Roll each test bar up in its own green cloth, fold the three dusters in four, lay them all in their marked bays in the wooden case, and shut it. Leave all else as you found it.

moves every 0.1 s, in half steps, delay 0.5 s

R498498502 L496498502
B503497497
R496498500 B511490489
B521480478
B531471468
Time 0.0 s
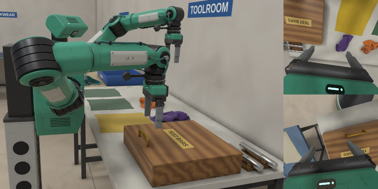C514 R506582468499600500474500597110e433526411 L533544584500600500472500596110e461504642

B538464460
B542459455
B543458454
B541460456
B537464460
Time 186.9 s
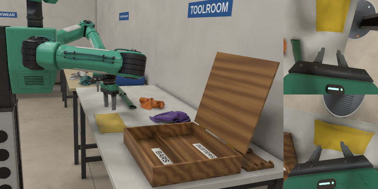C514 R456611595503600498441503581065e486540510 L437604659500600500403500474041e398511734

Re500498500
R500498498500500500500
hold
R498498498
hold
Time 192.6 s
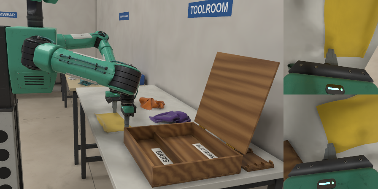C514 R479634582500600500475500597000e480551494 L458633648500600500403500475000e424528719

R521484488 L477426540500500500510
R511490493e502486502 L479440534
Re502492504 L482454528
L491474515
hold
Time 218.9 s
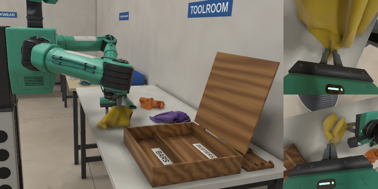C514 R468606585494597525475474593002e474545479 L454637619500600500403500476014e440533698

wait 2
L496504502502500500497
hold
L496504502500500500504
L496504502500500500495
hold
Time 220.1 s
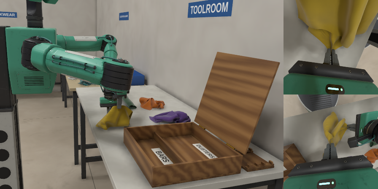C514 R468606585494597525475474593002e474545479 L454637620500600500403500476003e440533698

R501462510492500499500e514472527 L499440528
R503460512492500499500e517468529 L501434530
R505462514492500497500 L501434532e471456531
R507464515492500497500 L505438534e469458533
R512462517494500499500 L513434535e469458531
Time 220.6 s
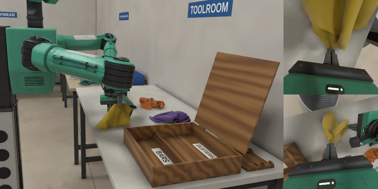C514 R469603586494597523475476594002e475544480 L454632622500600500403500476003e439530700

R516468519494500499500 L519438538e467466531
R524466522492500499500 L528436542e465466531
R528466524492500497500 L532436545e464470529
R528466526494500497500 L536436547e466474525
R532468525494500499500 L540436545
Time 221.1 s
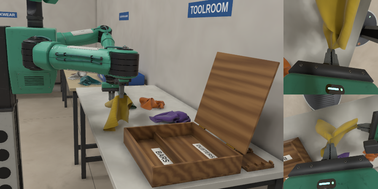C514 R471593589496599515475484595002e479535488 L455615630500600500403500476003e431518709

R534468523494500499500 L542438540
R536470523496502498500 L542442538
R536472521496502498500 L541446534
R536474521496500498500 L543448528
R540474521496500496500 L545452526
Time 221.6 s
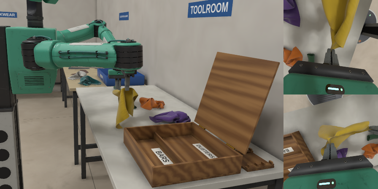C514 R478585596498600509474491596002e483530497 L464598642500600500403500476003e422509717

R546474522496500496500 L546452526e503486492
R550474522496500498500 L546454526e505486490
R548474520496500498500 L546456524e509490487
R544478518 L544462520
R535482515498500498500 L535468515
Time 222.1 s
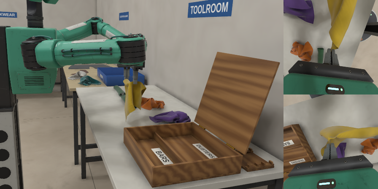C514 R489577602498600504475495597002e485526505 L476583652500600500403500476003e417505720

R527486510498500498500 L525476512
R514490505 L512486505
L502494500
hold
hold
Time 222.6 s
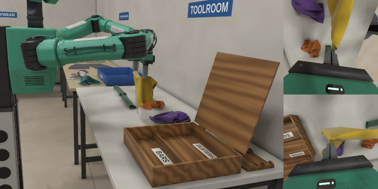C514 R502572608499600501475499597002e486522514 L489572658500600500403500476003e418502717

hold
hold
hold
hold
R498498496
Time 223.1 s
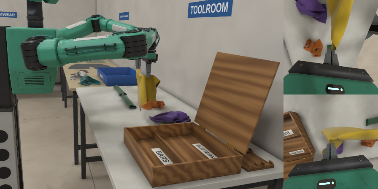C514 R505570609500600500475500597002e486521517 L492570659500600500403500476003e418501716

hold
hold
L498498500
hold
hold
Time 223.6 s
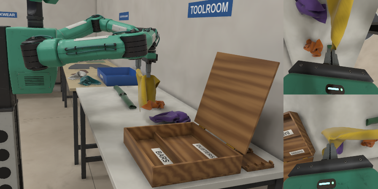C514 R505570609500600500475500597002e486521517 L492570659500600500403500476003e418501716

hold
hold
hold
hold
hold
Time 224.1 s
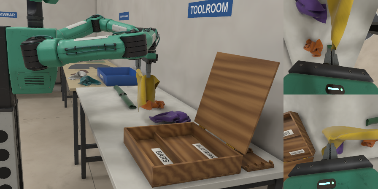C514 R505570608500600500475500597002e486521517 L492570659500600500403500476003e418501716

hold
hold
hold
hold
hold
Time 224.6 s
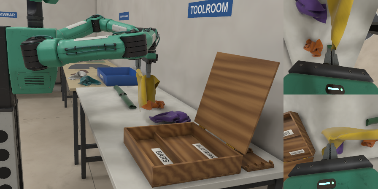C514 R505570608500600500475500597002e486521517 L492570659500600500403500476003e418501716

hold
hold
hold
R490512497 L490512497
R481526494 L481526494
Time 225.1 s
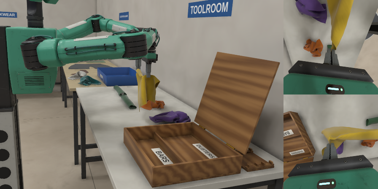C514 R505570608500600500475500597002e486521517 L492570659500600500403500476003e418501716

R475538490 L473536492
R469540489 L469538491
R459542488 L459542490
R451542486e499516486 L451542488e493512513
R444544485 L445544487e491510513
R442544485 L442544485e491512513
R444546485 L442546485
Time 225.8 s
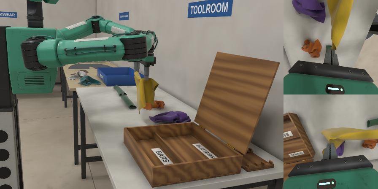C514 R502575608500600500475500597002e486524515 L489575658500600500403500476003e418503718

R448546485 L446544485
R449546487 L451546486
R449548487 L451548486
R451550486 L451548486
R451548486 L451548486
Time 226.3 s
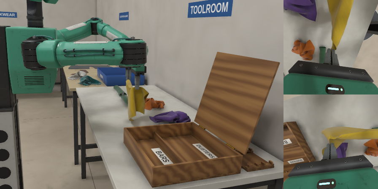C514 R489587604500600500475500597002e486529511 L476587655500600500403500476003e415506722

R451550486 L451550486e506520501
R451552486 L451552486e508520499
R453554488e499528506 L451554486
R453556488e499528506 L451554486
R455552488 L455552488
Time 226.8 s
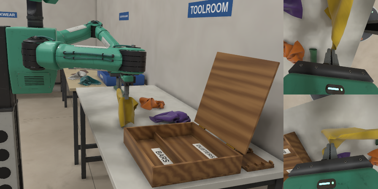C514 R476600600500600500475500597002e486536508 L463600652500600500403500476003e414511724

R457550488 L457550490
R461546489 L461546489
R463544489 L463542489
R465542489 L467540491
R467538491 L469538491
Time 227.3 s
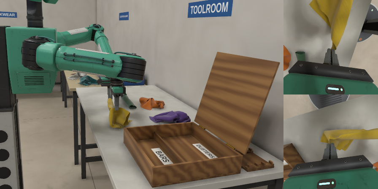C514 R463615597500600500475500597002e485544508 L450615648500600500403500476003e416517724

R473530492 L473530492
R479522494 L480522496e506512497
R488512497 L488512497
hold
hold
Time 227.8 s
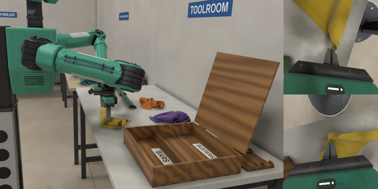C514 R453628594500600500475500597002e484553509 L440627646500600500403500476003e418526724

hold
R498498498498500500510
R498498498498500500508
R500498500500500500500
hold
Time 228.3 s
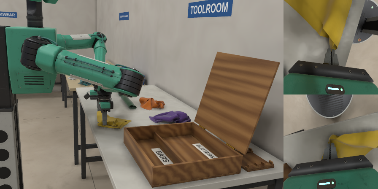C514 R449633593500600500475500597002e484557510 L435633645500600500403500476003e420530723

R498498498500500500510
hold
hold
hold
R498498500500500500510
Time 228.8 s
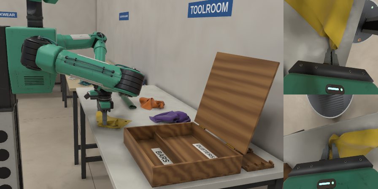C514 R449633593500600500475500597010e484557510 L435633645500600500403500476003e420530723

hold
R500490498500500500505
R502474496e504480496
R506458495502500500505e504468496
R508446495
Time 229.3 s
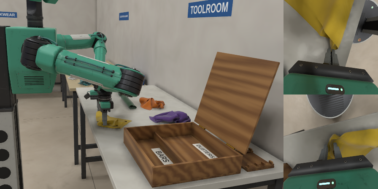C514 R449633593500600500475500597029e484557510 L435633645500600500403500476003e420530723

R514444497500498500500
R522452498
R534458503500494500500
R551462508500488500500
R563464510500484500500
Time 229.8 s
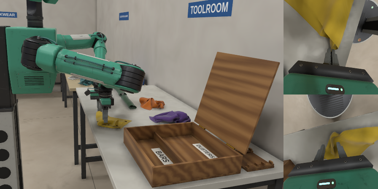C514 R450627593500600500475500597040e484553509 L435633645500600500403500476003e420530723

R573466514500482498500
R580468515500480498500
R582470517500478500500e503474508
R580472515500478500500
R574474516500480498500
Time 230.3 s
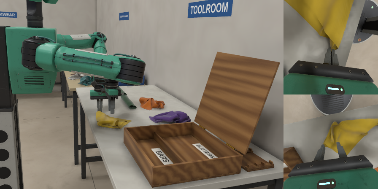C514 R460615594500600500468500595040e485545506 L435633645500600500403500476003e420530723

R563478512500484498503
R551482509500486500500
R535486507500490500500
R516492503
hold
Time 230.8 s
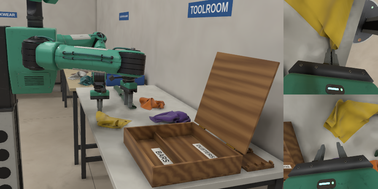C514 R481607598500600500451500587040e485538506 L435633645500600500403500476003e420530723

hold
hold
hold
hold
R491510509500492500500
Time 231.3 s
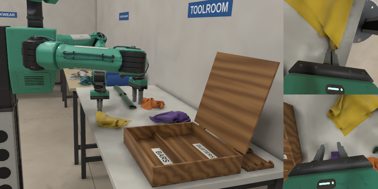C514 R491604600499600500443500582043e486536508 L435633645500600500403500476003e420530723

R482522520500484500500
R476532528500476500500
R475538532500472500500e505516538
R471542535500470498500
R469542537500468498500
R469544535500468500500
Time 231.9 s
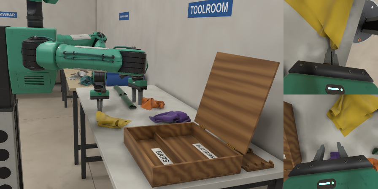C514 R490606602500600500440500580043e486537509 L435633645500600500403500476003e420530723

R469544537500468500500
R471540535500470500500
R475536530500474500500
R480528522502480500500
R483520518502484500500
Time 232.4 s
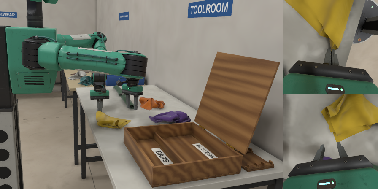C514 R483617611500600500421500561043e487542519 L435633645500600500403500476003e420530723

R491510509
hold
R498498498500500500500
hold
hold
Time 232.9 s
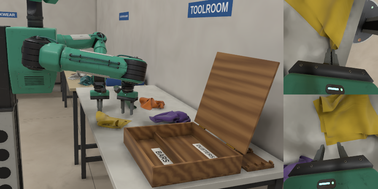C514 R477626619500600500409500540043e487548528 L435633645500600500403500476003e420530723

R500498498
hold
R500498498
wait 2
R500504498
R500510498500498500500
R498516498
R498520498e499508506
R500520498e499508506
R500518498500498498500e498510504
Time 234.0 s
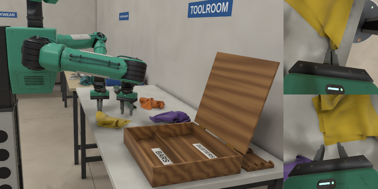C514 R477627620500600500408500538043e487549530 L435633645500600500403500476003e420530723

R498516498e498510504
R498512498
hold
hold
hold
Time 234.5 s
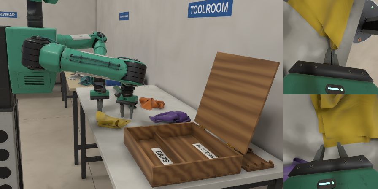C514 R477632620500600500407500537043e486551531 L435633645500600500403500476003e420530723

R500508498
R500514498
R498512498
R498506498500500500497
R498504498500500500490
hold
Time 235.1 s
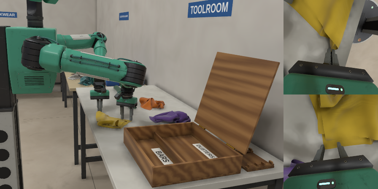C514 R477635620500600500407500537043e486552531 L435633645500600500403500476003e420530723

R500504498500500500509
hold
hold
hold
R498504498500500500495
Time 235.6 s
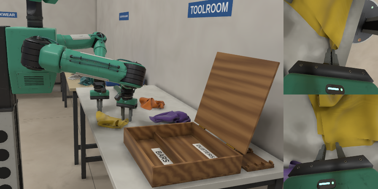C514 R477636620500600500407500537033e486554531 L435633645500600500403500476003e420530723

hold
hold
hold
R498504498500500498495
hold
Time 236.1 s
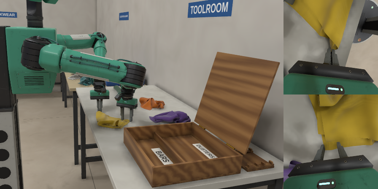C514 R477636620500600500407500536042e486554531 L435633645500600500403500476003e420530723

hold
hold
R498504496500500500495
hold
hold
hold
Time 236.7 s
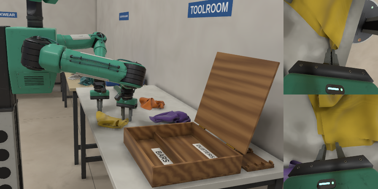C514 R477636620500600500407500536032e486554531 L435633645500600500403500476003e420530723

R500504498498500500496
hold
hold
hold
R500504496500500500494
hold
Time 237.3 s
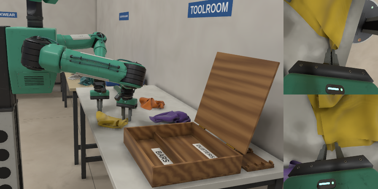C514 R477636620500600500407500536024e486554531 L435633645500600500403500476003e420530723

hold
hold
R498504498500502498496
hold
R498504498500500500500
hold
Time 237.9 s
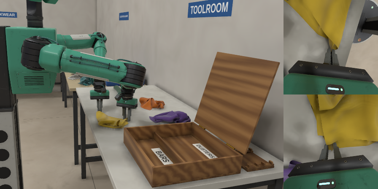C514 R477636620500600500407500536018e486554531 L435633645500600500403500476003e420530723

R498504496500500500496
hold
hold
hold
R500504498500500500497
hold
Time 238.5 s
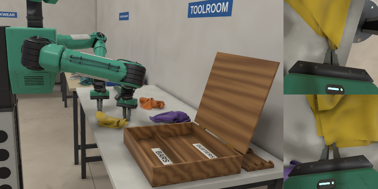C514 R477636620500600500407500536014e486554531 L435633645500600500403500476003e420530723

hold
hold
hold
hold
hold
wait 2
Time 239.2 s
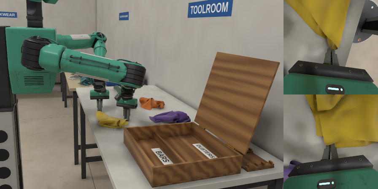C514 R477636620500600500407500537005e486554531 L435633645500600500403500476003e420530723

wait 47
R499490494 L502486500500502500500
R499474492500504500500 L506472501500504500500
R499458490500506500495 L508460501500504500500
R499448490500506500500 L508454501500506500500
R501442488500506500500e505466488 L510450501500508500500
R501440486500508500500e505464484 L514448503500508500500
R502436482500514500500e504462478 L520442502500512500500
R504432476500518500500e502466474 L526436502500516500500e490454497
R505426467500522500500e501462464 L532430499502518500500
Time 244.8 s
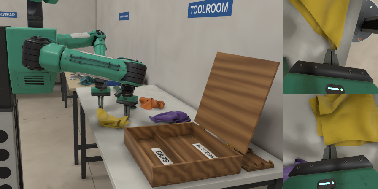C514 R477630618500600500408500539002e486551529 L437627645500600500402500479003e418526724

R507422461500528500500 L538424497502522500500
R508418457500532500500 L540420496500526500500e493460493
R508414457500534500500 L544418496500526500500e495460494
R508416459500534500500 L542420496500526500500e497466492
R507418463500534502500 L538422497500528500500e495470490
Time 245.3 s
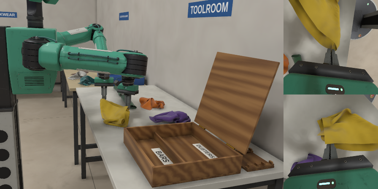C514 R478613614500600500413500550002e488542524 L443611646500600500401500490003e415516725

R507416467500532502500 L536418497500528498500e495470490
R503414470498532500500 L536416497500526498500e497472488
R503410472498534500500 L536414497500526500500
R503408472500536500500 L534414495502528500500
R504412474500534500500 L532416495502526500500
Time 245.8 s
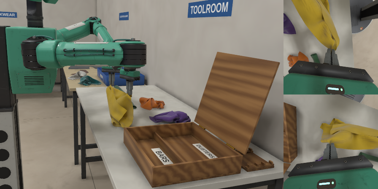C514 R481591603500600500432500573002e486529511 L455590646500600500401500513003e413505723

R502420476500530500500 L528424496500524500500
R500434482500524500500 L524438496500520500500e503480488
R499450488500518500500 L516452499500516500500
R499474492500512500500 L508472499
hold
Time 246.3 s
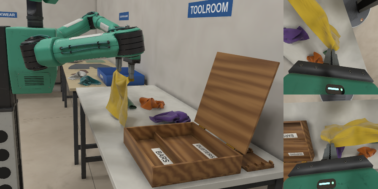C514 R483568595500600500458500591002e483518503 L465567645500600500407500538003e411497720

R498498500
hold
hold
hold
R496500498
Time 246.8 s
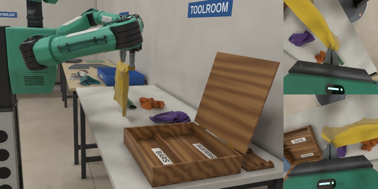C514 R483555592500600500475500597002e480511499 L470555644500600500414500550003e412492717

R496500500
L498498500500502500500
R496498500
hold
hold
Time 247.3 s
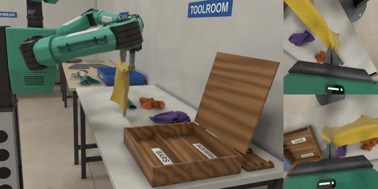C514 R483555592500600500475500597002e480511499 L470555644500600500413500550003e412492717

R527504506 L523506506
R557510511 L550512516
R582516517 L570518522
R590518518e511510531 L578522523e534520479
R584520517 L574522521e534518477
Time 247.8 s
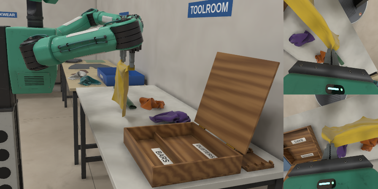C514 R483555592500600500475500597002e481511499 L470555644500600500414500551003e412492717

R572522516 L564522518e532520479
R555526511 L552528515
R543532508 L541534514
R533536507 L531536511
R522536504 L519534506
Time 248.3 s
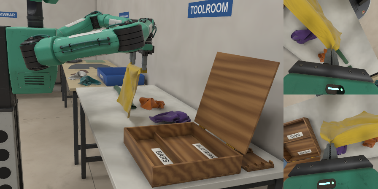C514 R501559596499600500475500597002e482514504 L486560649499600500414499551003e418496715

R504530500 L502530502
R488526495 L486526499
R475524492 L474524496
R469526491 L467526493
R463530487 L461530491
